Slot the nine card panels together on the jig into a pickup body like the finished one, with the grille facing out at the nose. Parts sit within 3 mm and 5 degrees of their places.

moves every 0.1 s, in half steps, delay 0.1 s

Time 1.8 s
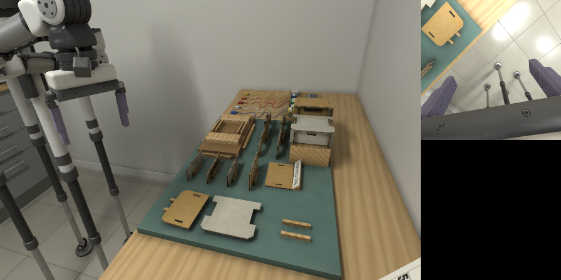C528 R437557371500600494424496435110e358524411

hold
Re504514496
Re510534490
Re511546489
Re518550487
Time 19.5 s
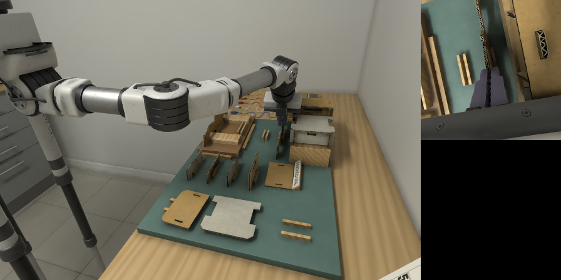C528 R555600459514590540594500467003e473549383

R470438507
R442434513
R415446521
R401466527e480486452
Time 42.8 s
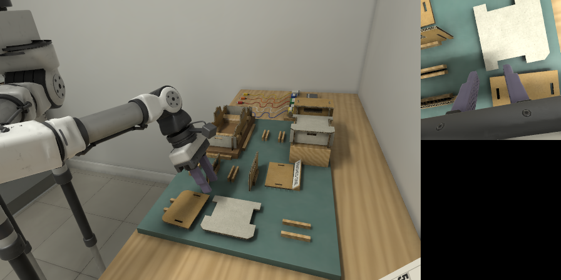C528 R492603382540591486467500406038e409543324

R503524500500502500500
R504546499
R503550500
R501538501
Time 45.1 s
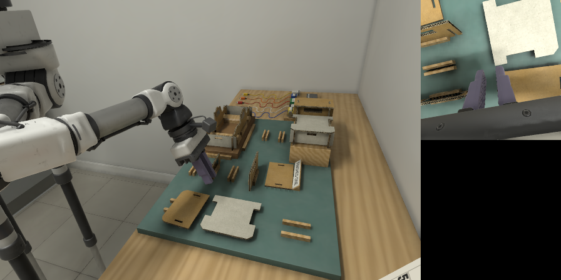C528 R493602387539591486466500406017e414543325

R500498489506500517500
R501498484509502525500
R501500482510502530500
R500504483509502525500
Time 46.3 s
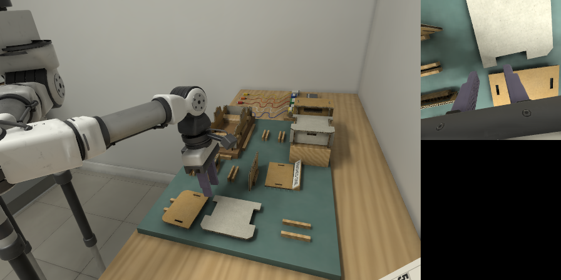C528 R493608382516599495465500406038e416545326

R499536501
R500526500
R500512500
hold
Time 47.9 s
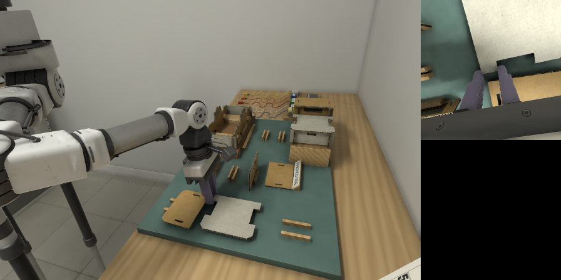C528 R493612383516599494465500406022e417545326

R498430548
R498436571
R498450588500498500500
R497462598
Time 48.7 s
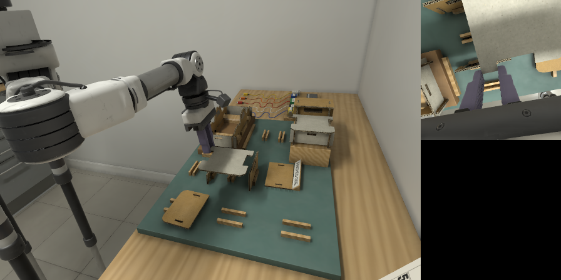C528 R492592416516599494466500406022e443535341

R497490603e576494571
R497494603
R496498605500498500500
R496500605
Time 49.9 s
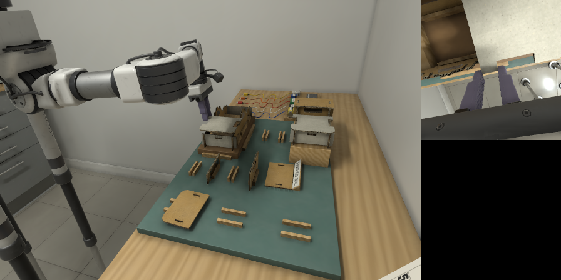C528 R491594469516599494466500406022e473534383

hold
R506506503497498494500
R507512507494498489500
R507514507496500487500
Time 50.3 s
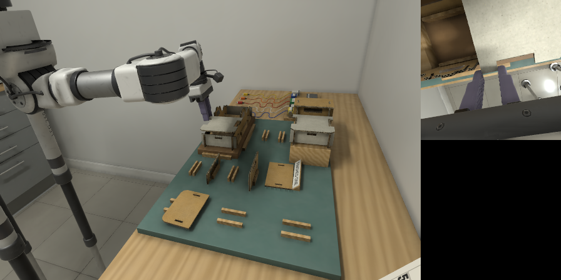C528 R492596470520598493467499406022e473534385

R504514504498500490500
R501512501
R500512500499500499500
R499508501
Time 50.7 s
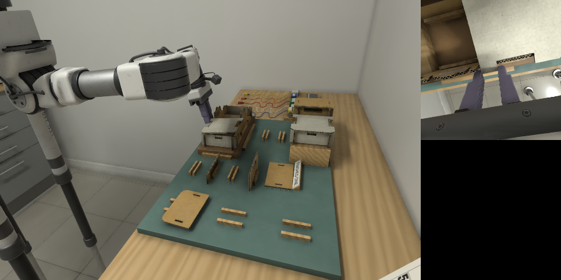C528 R492598470524597491467500406022e474534386

hold
R497500500501500504500
R497500500504500510500
R500502500504500513500
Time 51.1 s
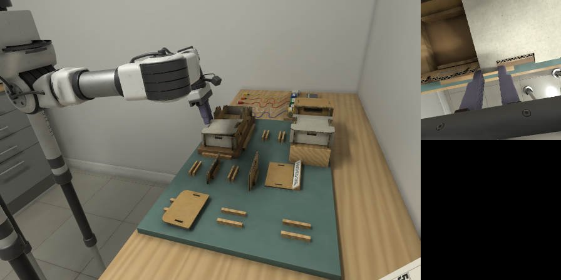C528 R492599471521597492467500406022e474535385

R503504500503500511500
hold
hold
hold
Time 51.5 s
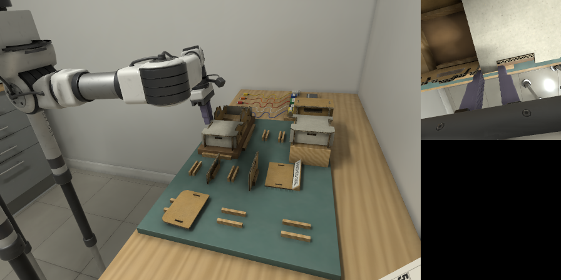C528 R492599471516598494467500406022e474536385

R500494500
R500486500
R501482499e499496496
R501482499e500500500
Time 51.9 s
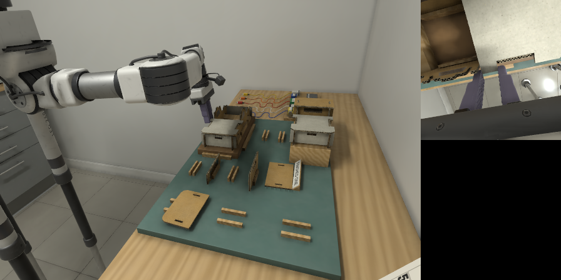C528 R492597471516598494467500406022e474535385

R500488500
hold
hold
hold
R499504499499500496500
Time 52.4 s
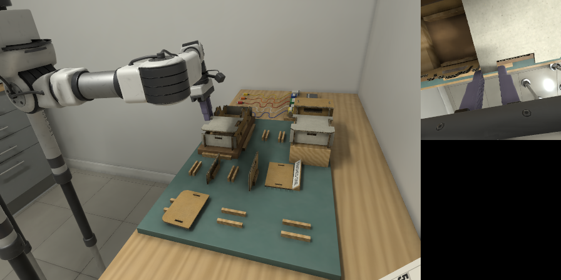C528 R492595471516598494467499406022e474535385

R499506499498500490500
R500510500497500489500
R503512500496500490500
R501512501
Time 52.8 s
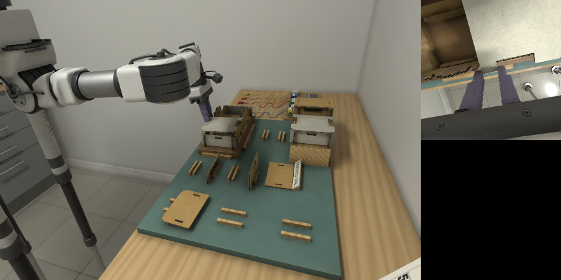C528 R492597470522597492467500406022e474535386

R500510500
R497508500
R496504501
R497500503501500504500
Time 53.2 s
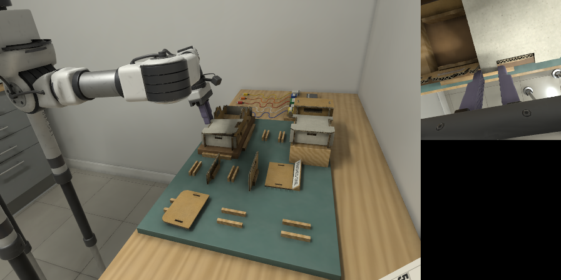C528 R492599470524597491467500406022e474535386

R500500500504500510500
R501502499506500511500
R501504499504500510500
hold
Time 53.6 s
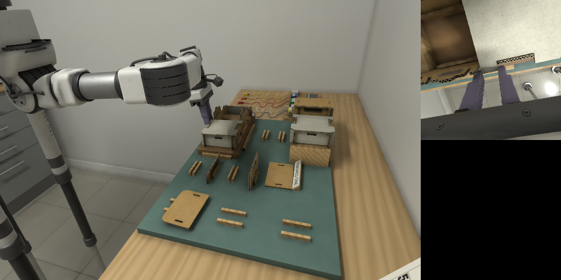C528 R492599471518598494467500406022e474537384

R500504500
hold
hold
R500504500499500501510
R500502500
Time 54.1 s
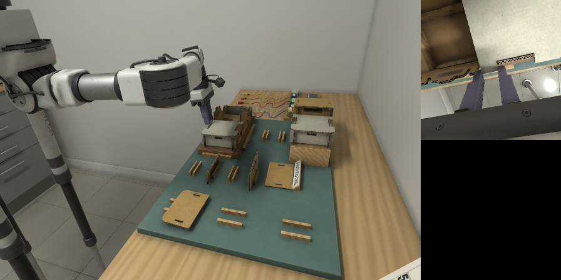C528 R492599471516598494467500406022e474537384

hold
hold
hold
hold
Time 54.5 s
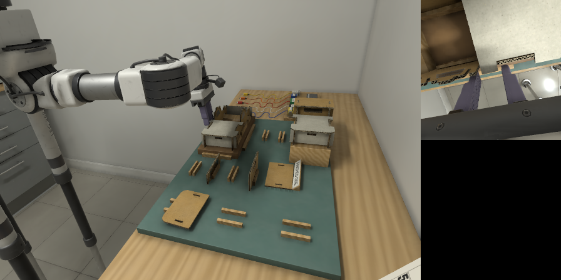C528 R492599471516599494467500406032e474537385

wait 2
R489476503500498500500
R480450503501494499500
R484440490500482494500
R497446472497470492494
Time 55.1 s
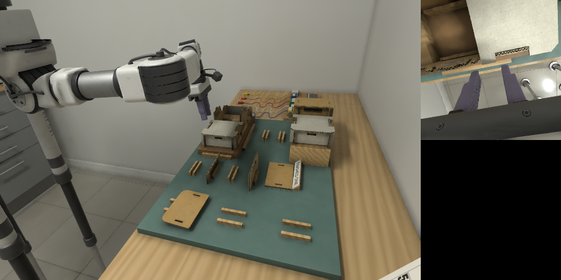C528 R489591470518598495472500404032e473533383

R509460456497464489500
R519474449498464487500
R526486444500464489500
R529492444500462489500
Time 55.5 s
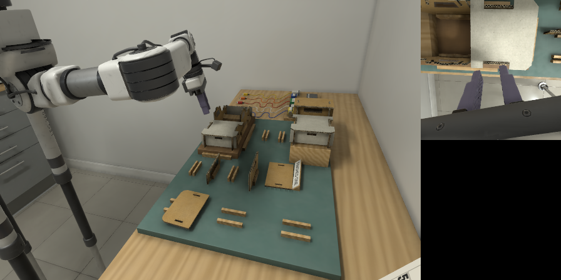C528 R492585460527596500499500400026e467529370

R529496444501462490500
R529500444501464490500
R532504444501464490500
R532504444503462489500
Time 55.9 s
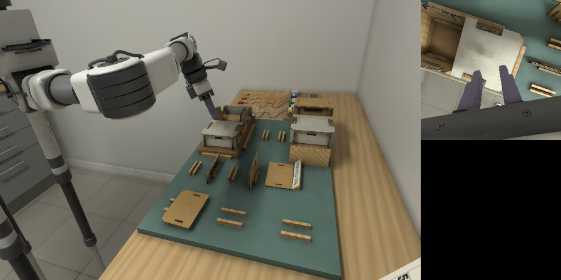C528 R499584448533594509526500403026e457532355

R530506446504462490500
R532506447506462489500
R533508446506464489500
R532510447506464491500
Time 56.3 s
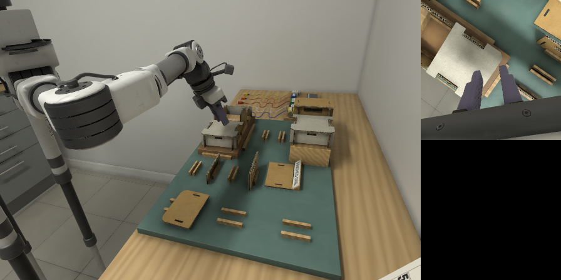C528 R506586436537590522552500414026e445538342

R532512447506462491500e449544458
R532512447508462491500
R532514447508462491500
R533512449508462491500
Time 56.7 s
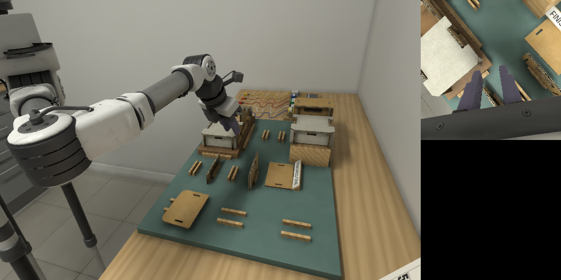C528 R512588425534586537573501432026e435548334

R532516450508462494500
R532518450508462494500
R532520450510462493500
R529520453508464494500
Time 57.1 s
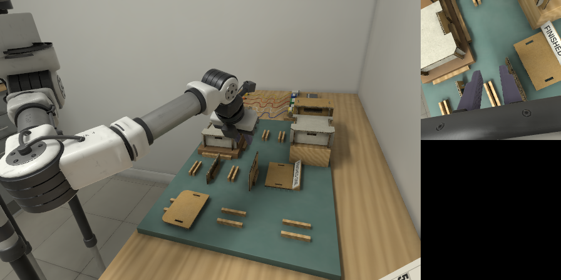C528 R519592414526582551589501454026e431557333

R526524459507474496500
R521526467504484499500
R511518480
hold
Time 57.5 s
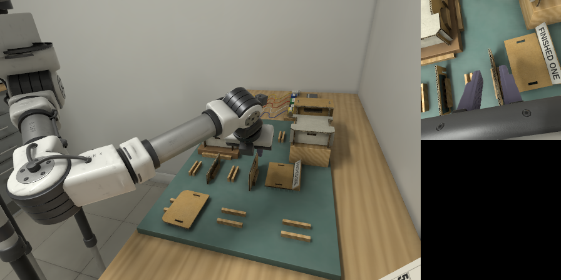C528 R523597407520579557594501467026e431562334

R500500500
hold
R500504500
R500522503
R500542503
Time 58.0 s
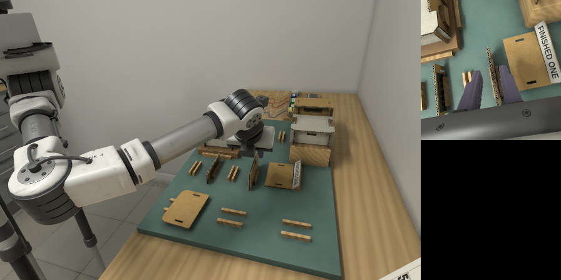C528 R523597407520580557594500467026e431563335

R501546501
R501536499
R500522500
hold
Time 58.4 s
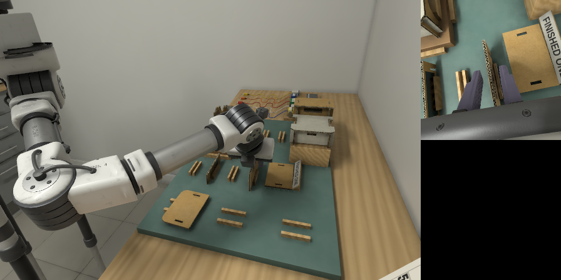C528 R523606407520580557594501467026e430567335

R500500500
R500498500500500500474
hold
hold
hold
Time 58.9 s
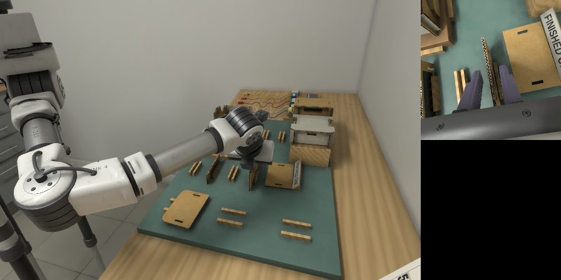C528 R523606407520580557594501467014e430567335

hold
hold
hold
hold
R500480500
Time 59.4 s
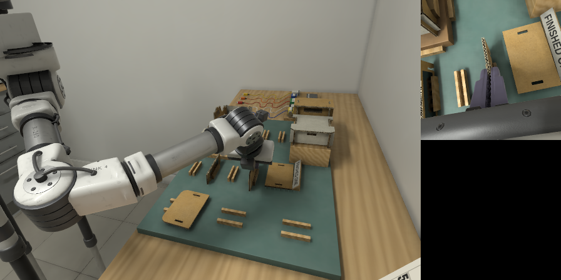C528 R523606407520580557594501467003e430567335

R499460501500502500500
R497442509500514500500
R497438517500528500500
R496442527500534500500
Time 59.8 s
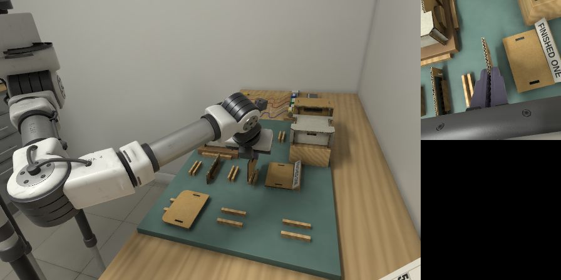C528 R523595409526580555590501457003e430561333

R495452537500536500500
R492460543500538500500
R491464547501538499500
R491470550501538499500
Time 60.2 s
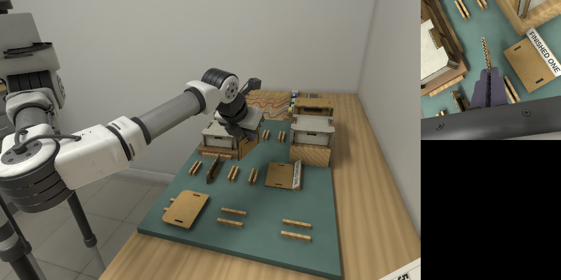C528 R522586417540580546575500434003e431552332

R491474552500538500500
R491476552500538500500
R489478554500538500500
R489482554501540501500
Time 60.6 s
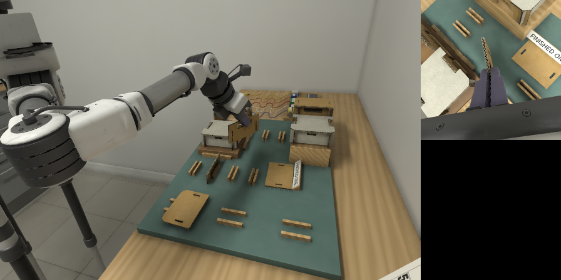C528 R520581429551580533555500416003e438543336

R489484554500540500500
R491486555500538500500
R489486557500538500500
R488488555500538500500
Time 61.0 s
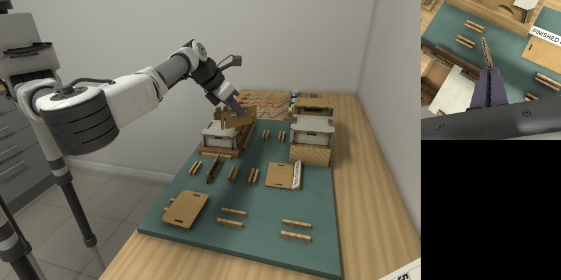C528 R518578441558580517529500404003e450536347

R488492555500538500500
R489494557500538500500
R488494558500540500500
R488494558500540500500
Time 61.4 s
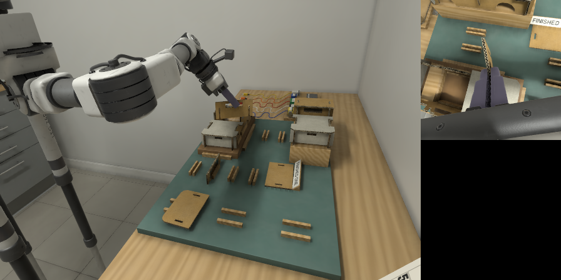C528 R515576453560580500501500400003e463531364

R488498558500538500500
R488502555500536500500
R488504555500534500500e532486593
R489510548500526500500e519472578
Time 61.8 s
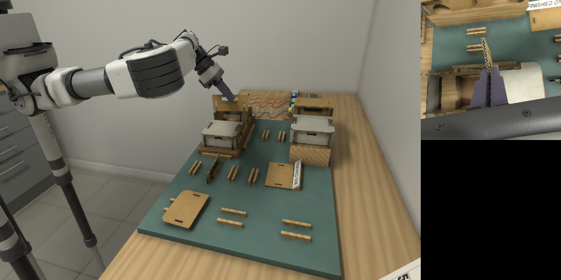C528 R513576465558580484474500403003e472529384

R491514538500516500500e512482556
R495510523e506496528
R499504507501502501500
hold
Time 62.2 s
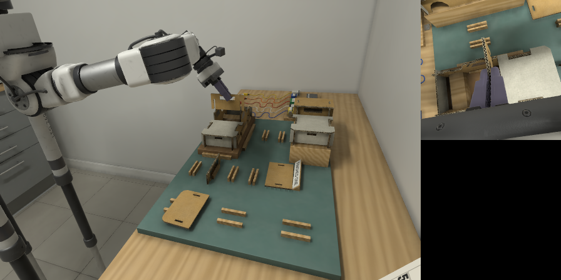C528 R511578470557580480467500406003e474526392

R500500500
R500502500
R500508500
R500516500
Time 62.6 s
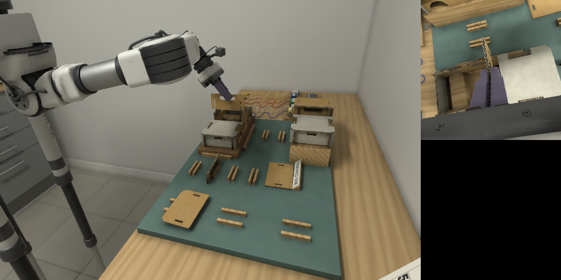C528 R511579470556580480467500406003e474527392

R500528500
R500540500
R500546500
R500546500
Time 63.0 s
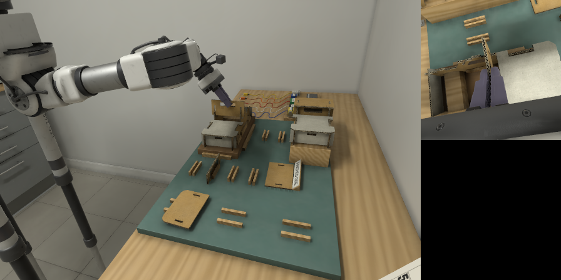C528 R512586470556580480467500406003e475530392

R499546501
R500542500
R500530500
R500516500
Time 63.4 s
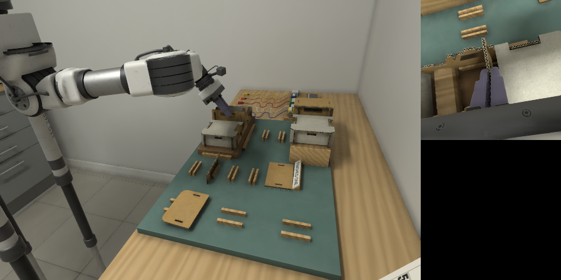C528 R511595470556580480467500406003e475535393

hold
R500504500
R500504500
hold
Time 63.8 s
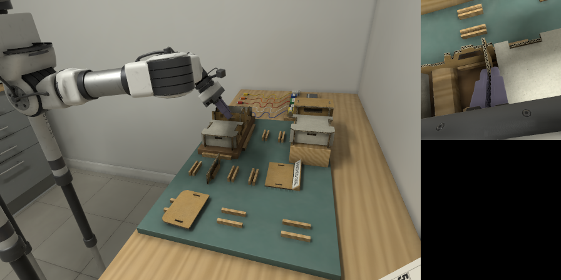C528 R511595470557580480467500406003e476535393

R500504500501500501515
hold
hold
R500502500500500503500
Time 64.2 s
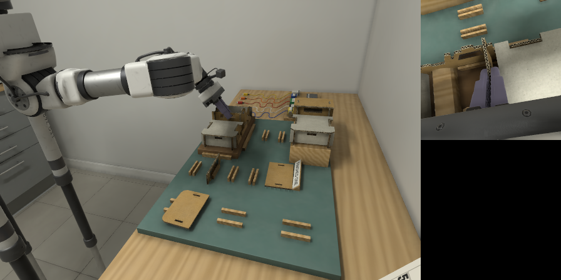C528 R511595470557579480467501406003e476535393

hold
hold
hold
hold
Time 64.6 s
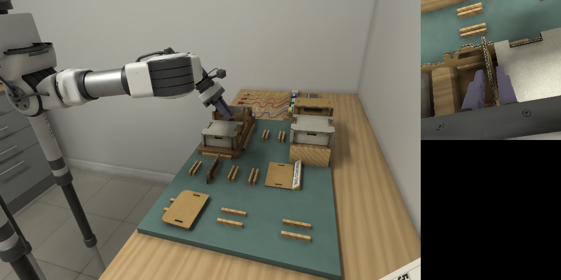C528 R511595470557580480467500406018e476535393

hold
R500476500
R499450496500498500500
R494432477500488500500
R485434455500478500500
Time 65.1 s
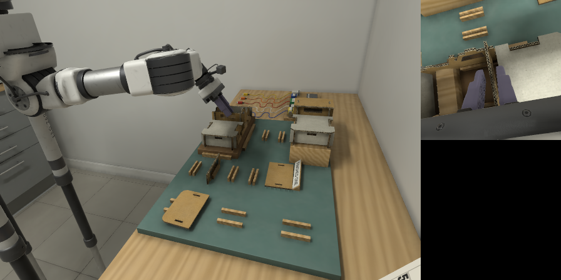C528 R511589470557580481468500405018e474530389

R478452437500470500500
R472474425500464503540
R472490420500462503540
R472500417499464501540
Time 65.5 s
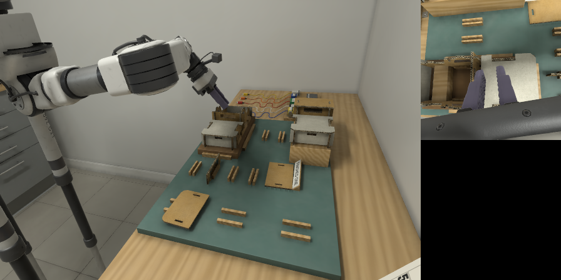C528 R506580456559581495491500400018e463527365

R472506417500464500540
R471510418500464503540
R471512418500462503540
R471514418499462501540
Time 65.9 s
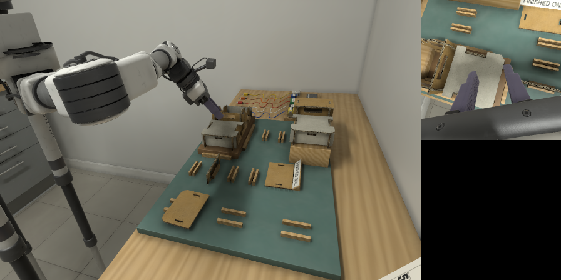C528 R500581438557581511518500402054e443531341

R471516418499464501537
R471520418500464503500
R469522420500462503500
R472522420499462501500
